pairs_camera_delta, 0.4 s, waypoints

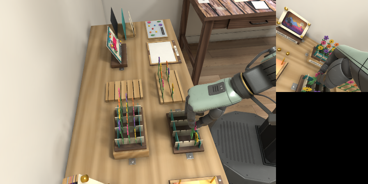R 170 93 573, -6 65 76, -99 -14 5, 0, tips 19 47 148, 22 62 150, 8 54 76, -13 52 67. Base. Camera 658, -6 -66 -75

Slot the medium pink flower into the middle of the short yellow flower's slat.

position x=+0 y=+12 z=+9 rotation rx=-0.5 ry=-0.2 rz=-0.1 thumb thumb_x=+2 thumb_y=+15 thumb_z=-5 index index_x=+2 index_y=-15 index_z=-6 middle middle_x=+0 middle_y=+0 middle_z=+0 ring ring_x=+0 ring_y=+0 ring_z=+0 | base forward=+0 left=+0 turn_left=+0.0
